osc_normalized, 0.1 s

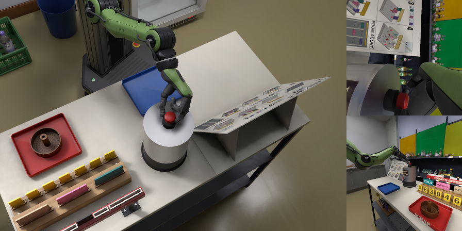R 650 -453 1111, 22 -73 -64, 96 28 0, 17, tips 15 24 124, 15 70 126, 6 43 74, -10 40 66. Base. Camera 918 -890 2058, -24 41 -88, 76 64 9

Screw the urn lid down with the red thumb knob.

[0.000, 0.000, 0.000, 0.000, 0.000, 0.000, 0.70, 0.000, 0.000, 0.000, 0.000, 0.015, 0.001, 0.000, 0.000, 0.000, 0.000, 0.000, 0.000, 0.000, 0.000, 0.000]
